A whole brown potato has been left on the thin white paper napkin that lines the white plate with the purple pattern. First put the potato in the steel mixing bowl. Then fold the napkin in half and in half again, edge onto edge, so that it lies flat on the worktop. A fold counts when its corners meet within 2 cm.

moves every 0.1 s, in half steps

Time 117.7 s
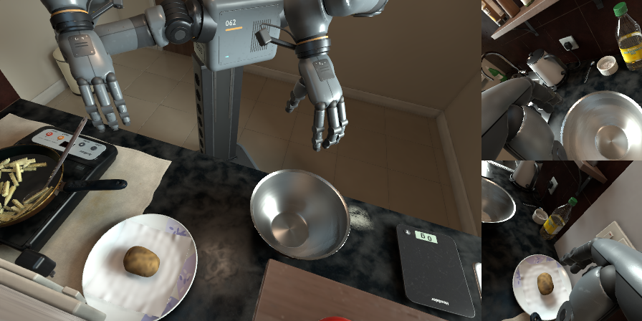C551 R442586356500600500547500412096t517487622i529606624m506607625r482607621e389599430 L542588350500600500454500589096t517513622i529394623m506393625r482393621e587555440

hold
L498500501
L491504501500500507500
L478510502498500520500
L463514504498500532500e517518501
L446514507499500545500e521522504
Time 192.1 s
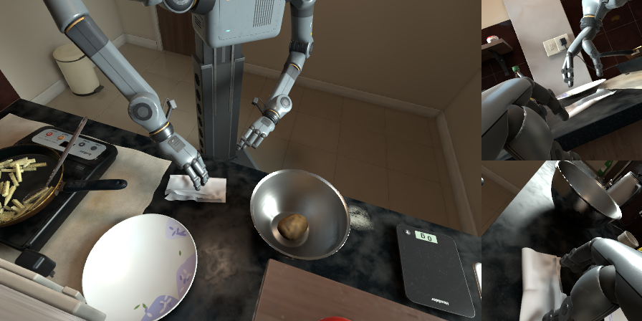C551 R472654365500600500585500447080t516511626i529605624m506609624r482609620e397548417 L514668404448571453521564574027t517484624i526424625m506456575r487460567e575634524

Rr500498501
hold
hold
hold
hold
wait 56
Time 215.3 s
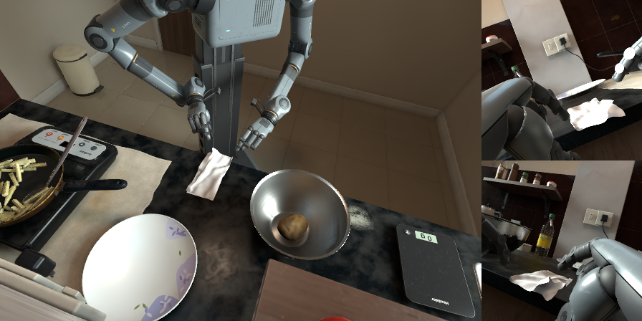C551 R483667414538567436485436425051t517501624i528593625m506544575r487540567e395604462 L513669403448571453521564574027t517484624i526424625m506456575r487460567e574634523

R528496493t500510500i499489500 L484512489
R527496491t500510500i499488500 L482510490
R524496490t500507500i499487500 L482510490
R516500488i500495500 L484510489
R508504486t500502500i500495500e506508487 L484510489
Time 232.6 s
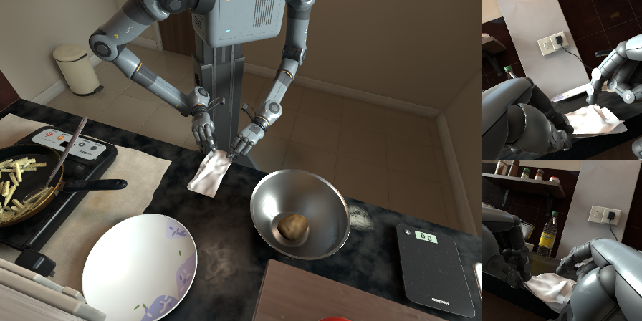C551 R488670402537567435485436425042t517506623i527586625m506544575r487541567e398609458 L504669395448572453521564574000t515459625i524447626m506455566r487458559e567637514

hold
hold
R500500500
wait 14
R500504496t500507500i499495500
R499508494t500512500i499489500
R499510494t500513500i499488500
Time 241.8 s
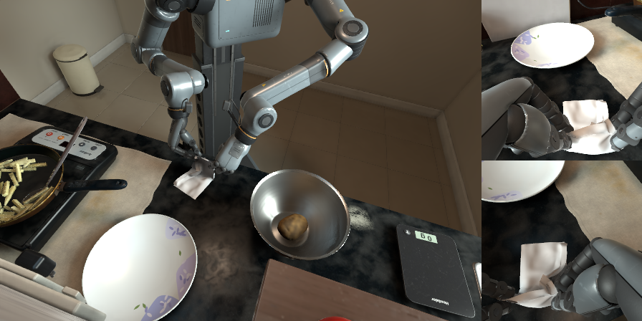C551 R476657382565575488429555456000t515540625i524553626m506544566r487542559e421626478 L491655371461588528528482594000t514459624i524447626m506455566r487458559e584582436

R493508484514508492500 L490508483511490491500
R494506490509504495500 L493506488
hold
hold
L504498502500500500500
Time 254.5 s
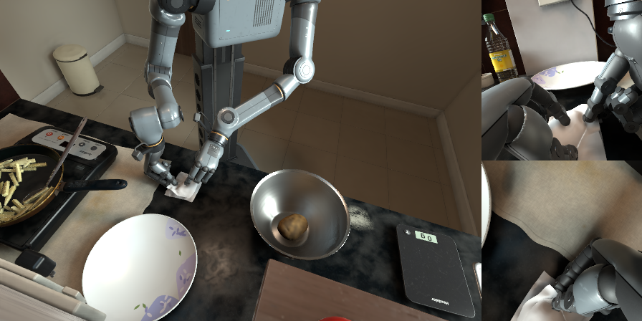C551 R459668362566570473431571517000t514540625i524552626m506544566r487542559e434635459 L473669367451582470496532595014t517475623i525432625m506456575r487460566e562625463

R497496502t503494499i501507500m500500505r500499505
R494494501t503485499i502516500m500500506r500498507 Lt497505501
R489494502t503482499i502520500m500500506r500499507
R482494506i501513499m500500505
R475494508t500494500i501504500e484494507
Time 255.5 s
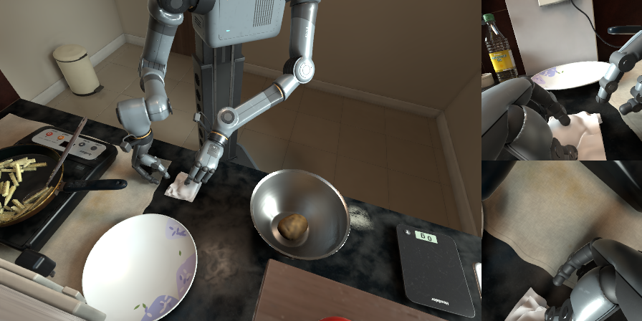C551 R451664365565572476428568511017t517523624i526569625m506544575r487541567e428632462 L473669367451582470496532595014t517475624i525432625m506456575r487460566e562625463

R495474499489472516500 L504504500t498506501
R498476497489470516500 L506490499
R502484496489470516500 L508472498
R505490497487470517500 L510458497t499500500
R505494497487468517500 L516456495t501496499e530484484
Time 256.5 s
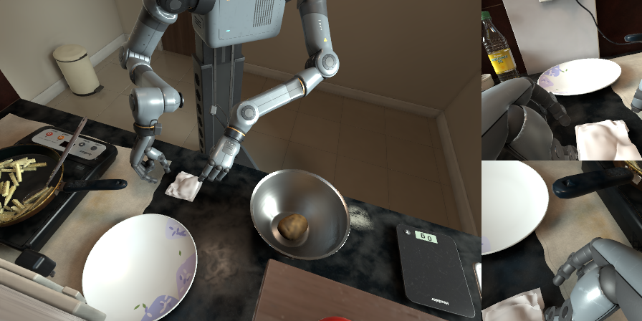C551 R451658363549587490421539453017t517523624i526569625m506544575r487541567e414624464 L486658364454588486508520598015t517475623i525432625m506456575r487460566e580612452

R505496497489470516500 L536492490513510495500
R505498497487470517500 L519496496
R505498497487468517500
R508498498489468516500
R509496495486470515500
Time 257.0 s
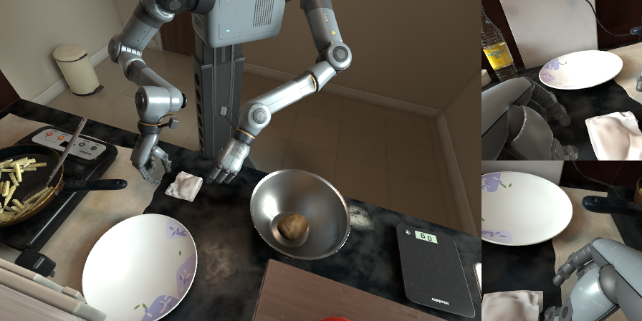C551 R452658363537593493434520428017t517523624i526569625m506544575r487541567e407618464 L491657363455589493513514598015t517475623i525432625m506456575r487460566e584605448

R507498496486470515500
R507500496489470516500
R508500498489470516500e476476498
R506498499489472516500e476474498
R506498499489476513500
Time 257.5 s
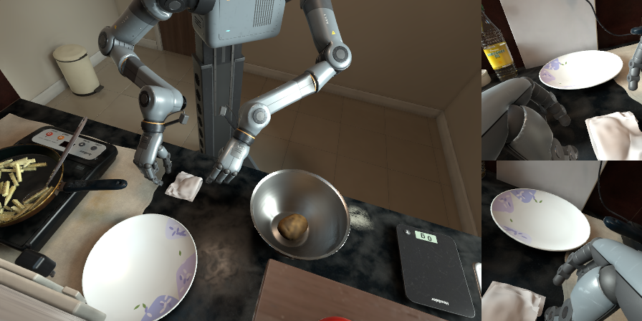C551 R454658362524597490455502411017t517523624i526569625m506544575r487541567e401612464 L491657363455589493513514598015t517475623i525432625m506456575r487460566e584605448

R504500500492482510500
R502500499496490505500
hold
hold
R510504513500502496500 L485504495506508499500
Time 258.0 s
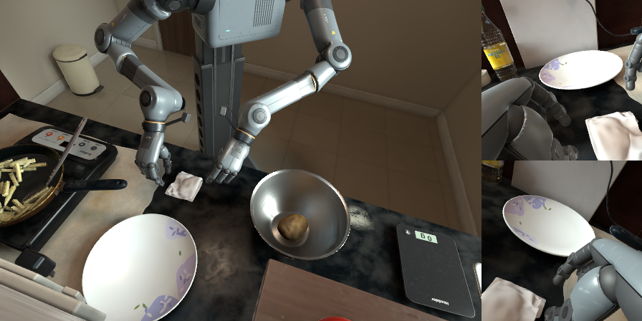C551 R454658361521597488463497407017t517523624i526569625m506544575r487541567e400611464 L491657363455589493513514598015t517475623i525432625m506456575r487460566e584605448

R521510527499502491500 L468510489515514498500
R526514536500500488500 L453514484520518495500
R527516537500500488500 L448516480524520493500e429422435
R523518531500502488500 L457514482522518494500
R519522524499500491500 L470516488517514497500
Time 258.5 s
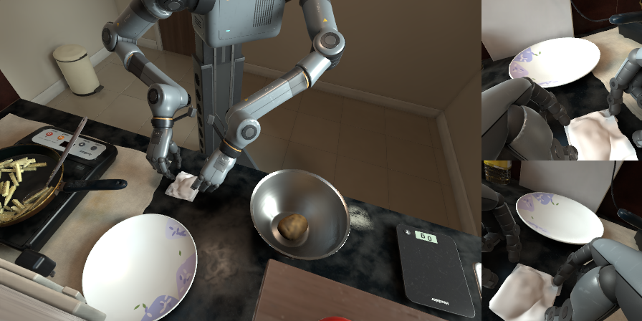C551 R461661370530595488461500408017t517523624i526569625m506544575r487541567e403612472 L480661359460590516528496596015t517475623i525432625m506456575r487460566e569590435

R512526516500500496500 L481524495
R505528509 L493532500
R501524502 L500532500
R502520499 L500528500500500500500
R500518500e500500496 L500524500
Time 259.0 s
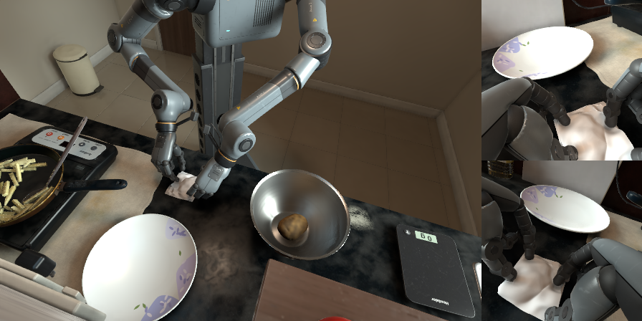C551 R463668372532594488461501408017t517523624i526569625m506544575r487541567e405614475 L478668358461590521532492595015t517475623i525432625m506456575r487460566e561591434

R500516500 L498520501
L500512500
hold
R500500500
Li500501500
Ri501507500 Lt500496499i500505499m500500499r500500499
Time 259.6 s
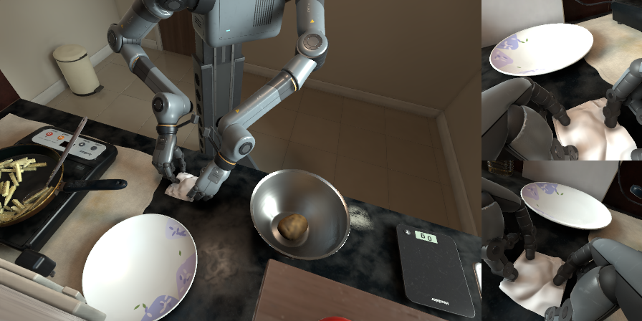C551 R463670372532594487461501408017t517523624i526569625m506544575r487541567e405614474 L478671358461590521532492595015t517476623i525432625m506456575r487460566e560593435

Ri501513501 Lt500492498i499508498m500500497r500500497
Ri501513501
Ri501513500 Lt500494499i500504499m500500497r500500497
Ri501513499 Lt499498500i500499500m500500497r500500497
Ri501512499 Lt499500501i500497501m500500497
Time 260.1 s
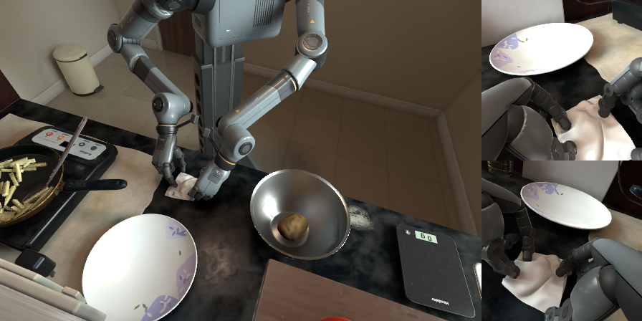C551 R463670372532594487461501408026t517523624i527587626m506544575r487541567e405614474 L478671359461590521532492595006t518470622i525440623m506456571r487460563e560593435

Ri501509499 Lt499501501m500500497r500499498
Lt499502501i500498501m500500499r500499500
Lm500500501r500499501
Lm500500503r500500502
Lr500500502
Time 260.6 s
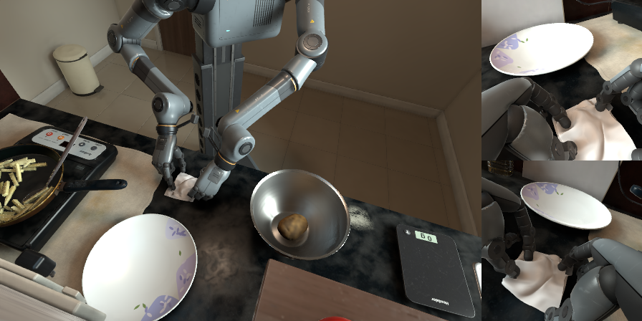C551 R463670372532594487461501408030t517523624i528596625m506544575r487541567e405614474 L478671358461590521531492595008t518470623i525437624m506456570r487459562e560593435

Lm500500503r500501502
Lr500500502
Lt498509500
Lt495524500r500500501
Lt495525500
Lt496520499
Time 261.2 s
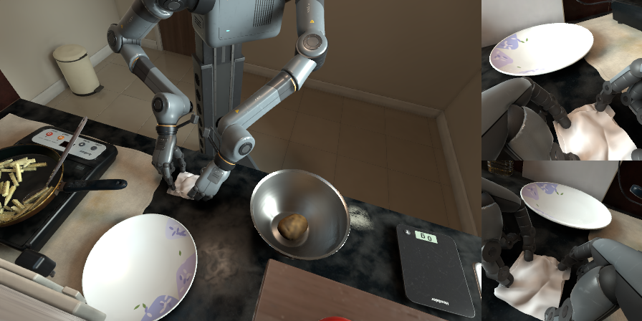C551 R463670372532594488461501408030t517523624i528596625m506544575r487541567e405614474 L478671358461590521531492595026t515489623i525437624m506456573r487459565e559593435

R500500500 Lt497513499i500499501
Lt498510499
Lt499504500
L501504502t500499500i500499500
Lt500496501
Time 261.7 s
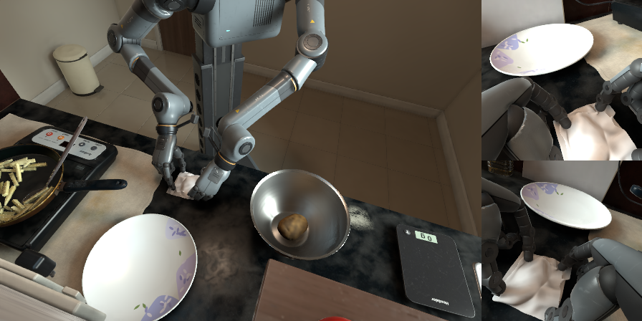C551 R463670372532594487461501408030t517523624i528596625m506544575r487541567e405614474 L478671358460590520531492595035t513498623i525437625m506456573r487459565e560593435

hold
Lt500497500
Lt500498500
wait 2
R500500500503500498500
R499502498
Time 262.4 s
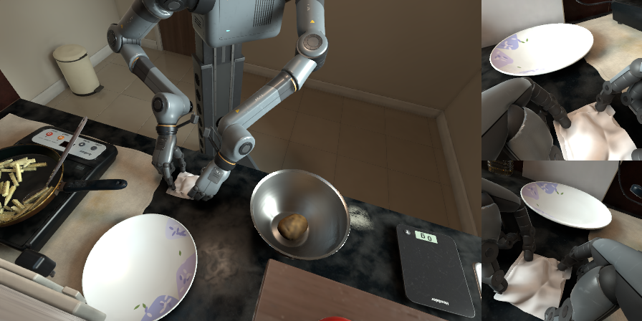C551 R463670372532594488461502408030t517523624i528596625m506544575r487541567e405614474 L478671358460590520531492595033t513495623i525437624m506456573r487459565e560593435

R497502499502508496500
R497502502500516493500
R495500503498520492500
R495500503496520493500
R497502502497512495500
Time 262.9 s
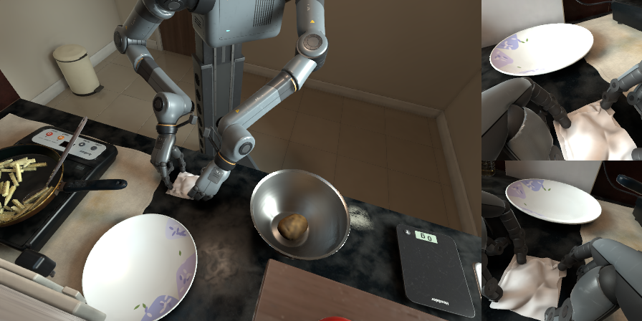C551 R462670372536592483449504414030t517523624i528596625m506544575r487541567e409617478 L478671358460590520531492595033t513495623i525437624m506456573r487459565e560593435

hold
R500500500
hold
R502496499t500492500i500497500
R500480500i499492500
R499464498i499488500
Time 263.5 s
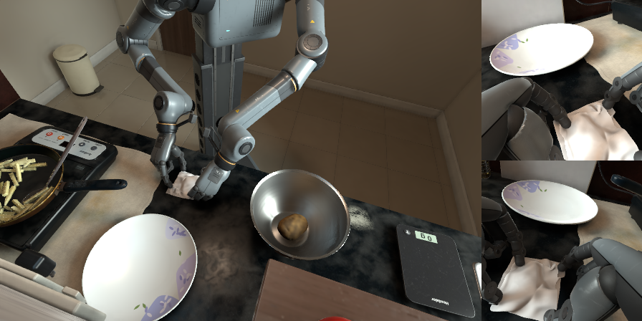C551 R462668372536591482448504415033t517518624i528593625m506544575r487541567e410617479 L478671358460590520531492595032t513495623i525437624m506456573r487459565e560593435

R501466497500490500500i499488500
R503478493500480500500i499489500
R504488491500472500500t500510499i499491500m500500499r500500499e460468475
R507494491500468500500t500499500i500499500m500501500r500499500e456462473
R507496491497466499500t500501500i500496500m500501500e458460469
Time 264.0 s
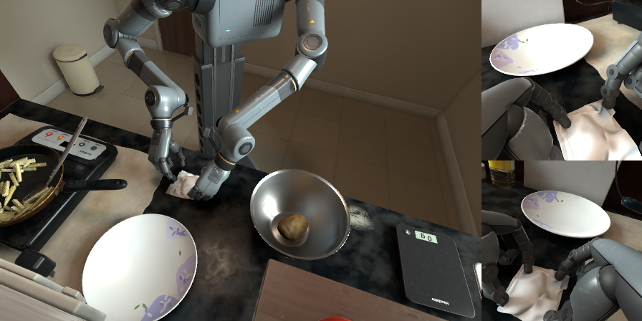C551 R463663371539591489466504406024t517520623i526577625m506544575r487541566e401610474 L478671358461590520531492595032t513495623i525437624m506456573r487459565e560593435

R507496491497466499500t500495500i500499500m500500501
R507498491500466500500i500499500
R507498491500464500500m500499500
R507500491498466501500
R505502492498470501500
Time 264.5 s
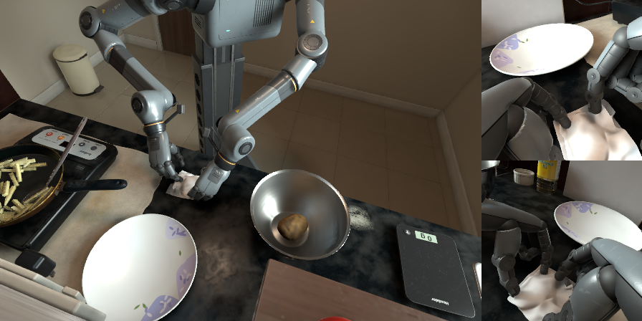C551 R465662369540592501498502400028t517516624i526577625m506544575r487540567e391598463 L478671358461590520531492595032t513495623i525437624m506456573r487459565e560593435

R506512494499478498500
R506522494499486498500
R505526497500492500500
R502526499
R500524500500498500500
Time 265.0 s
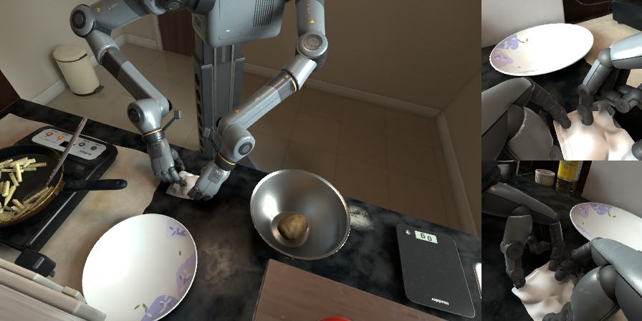C551 R466667369540592506510501401028t517516624i526577625m506543575r487540567e390596458 L478671358461590520531492595032t513495623i525437624m506456573r487459565e560593435

R501520502500500500500
R497512502500512500500
R492504502500524500500
R490500503500532500500
R489500502500536500500
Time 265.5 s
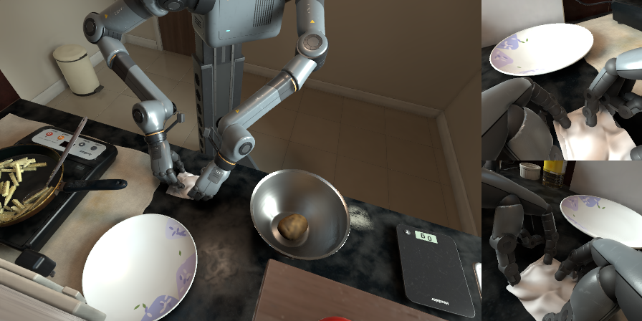C551 R464670369541591500496502400028t517516623i526577625m506543575r487540567e395604465 L478671358461590520531492595032t513495623i525437624m506456573r487459565e560593435

R489500502500536500500e543546549
R490500503500536500500e545542545
R491500505500538500500e549542543
R492500507498536501500
R496500505499522503500
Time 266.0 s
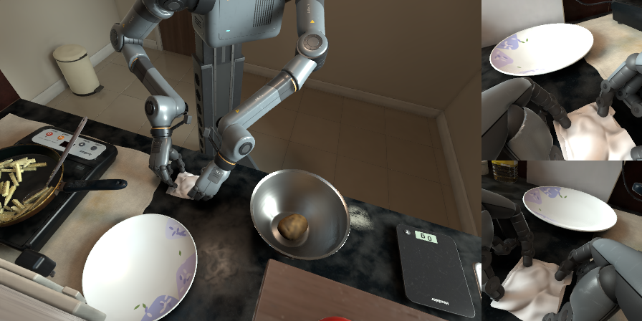C551 R462670370538591486462501407028t517516623i526577625m506543575r487540567e408616478 L478671358460590520531492595032t513495623i525437624m506456573r487459565e560593435

hold
hold
R499502498
hold
hold
hold
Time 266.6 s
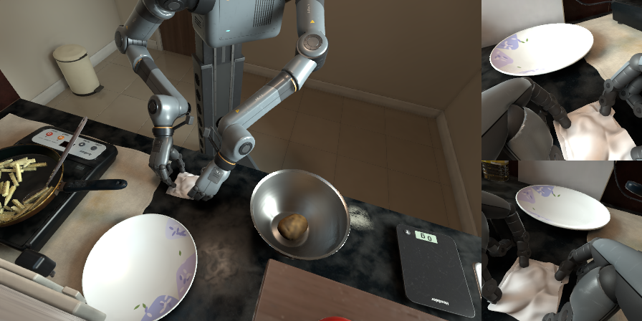C551 R461670370537592485460501408028t517516623i526577625m506543575r487540567e409617478 L478671358461590520531492595032t514495623i525437624m506456573r487459565e560593435

R498500497512500493500
R497498495523502488500 L501506502
R499496494518504491500 L500506500
R499498494508508498500
R496500493500512500500
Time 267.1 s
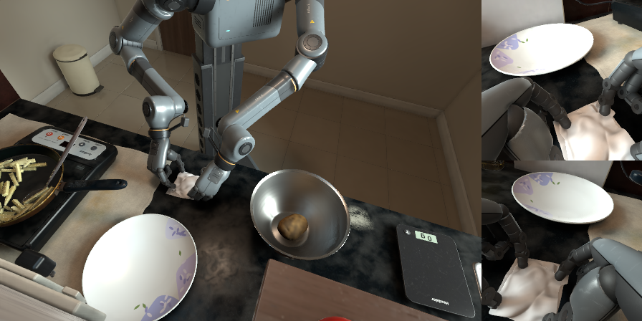C551 R461670369542591494457514411028t517516623i526577625m506543575r487540567e407616473 L478671358460590520531492595032t513495623i525437624m506456573r487459565e560593435

R496500493500512500500
R496500493500510500500
R496500493500508500500
R498500497500506500500
R499500498
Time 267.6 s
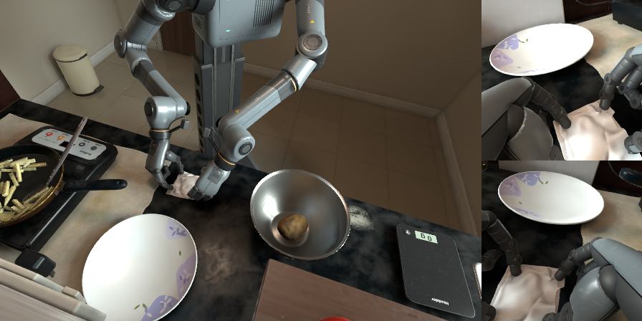C551 R460669367542590490450514415028t517516623i526577625m506543575r487540567e410619473 L478671358460590520531492595032t513495623i525437624m506456573r487459565e560593435

hold
hold
R499484498 L503486501e510484494
R497468499 L507468500
R487458498 L524458493
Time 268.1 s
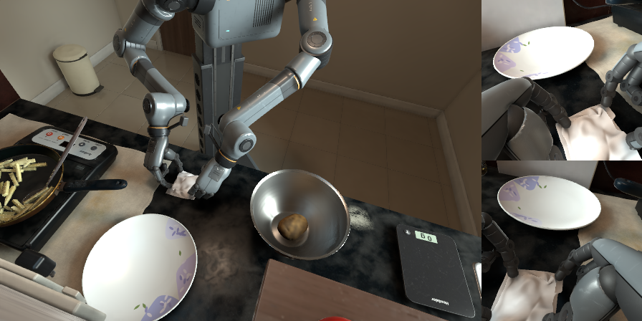C551 R459665367542590490449514415028t517516623i526577625m506543575r487540567e409618473 L479667358461590521532492595032t513495623i525436624m506456573r487459565e562590434

R475456496e477478497 L538456489t500501500
R471460494e475476496 L543462486
R475470496 L535470488
R485482498 L522484494
R495494499
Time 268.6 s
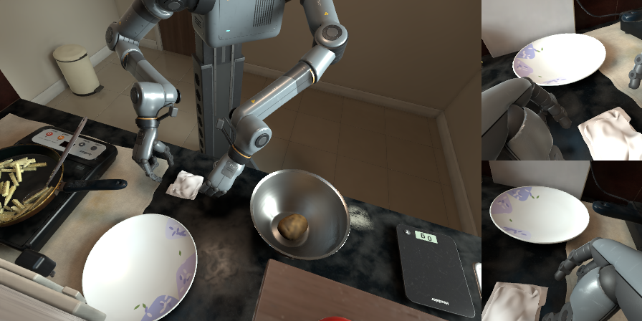C551 R454657366542590490449514415028t517516623i526577625m506543575r487540567e404613473 L487659355461590521531492595033t513496623i525436624m506456573r487459565e570585433

hold
hold
R503504498498508501500t500505500i500495500 L494504501504502502500
R510508497498518501500 L486510504506502506500
R513512495497528499500t500505500i500495500 L478516506509502511500
R516514493495534499500t500503499i500496499 L474518506511502514500
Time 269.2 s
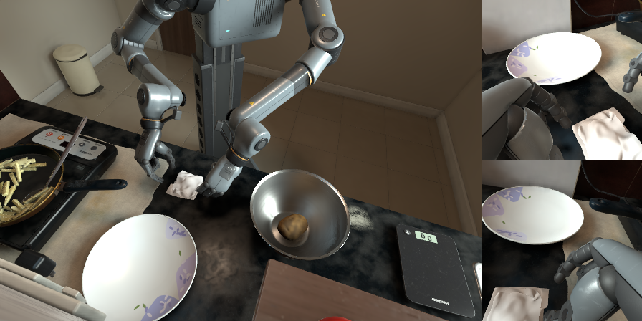C551 R455659365540590484439513422022t517520624i526573625m506543575r487540567e409618473 L485661356457587525533489594033t513496623i525436624m506456573r487459565e567587433

R519514493495534499500t500511498i499489497m500500498r500500498 L475518505513502513500
R519516493496534500500t500501500i500498500m500501500r500501500 L480518505512502512500
R516514493496534500500t500506499i499493499m500500498r500501498e547532489 L484518505507502508500
R515514494496532500500t500495501i501506501m500500501r500500501e542528489 L489520504502502503500
R511516496497524499500e533520492 L495522503
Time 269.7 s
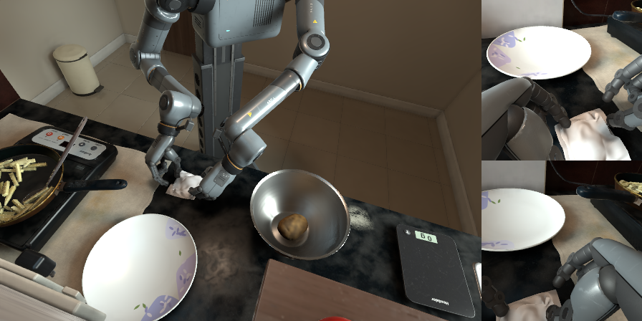C551 R459662362533589469418510444012t517526623i525565624m506544574r487541566e422628472 L479666358450580533536485592033t513496623i525436624m506456573r487459565e559593435

R511520498499516498500t500496501 L498522501
R506526499i500502501 L500518500
R502530499 L500516500
R500526500 L500514500500500500500
R501520502 L500512500
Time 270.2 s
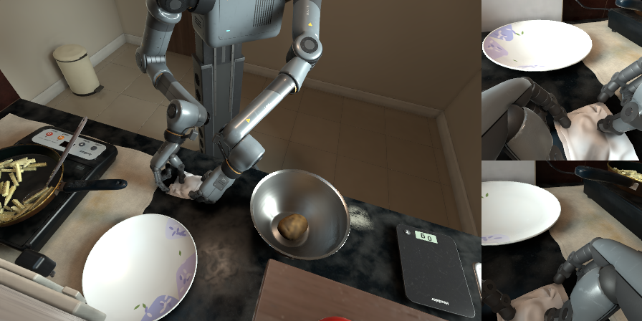C551 R461669362531589466414511450019t517522624i526571625m506544575r487540567e426630471 L479671358450580533536485592033t513496623i525436624m506456573r487459565e555596436

R501512502
hold
hold
hold
Rt501509500
R500502500500500500500t502513501
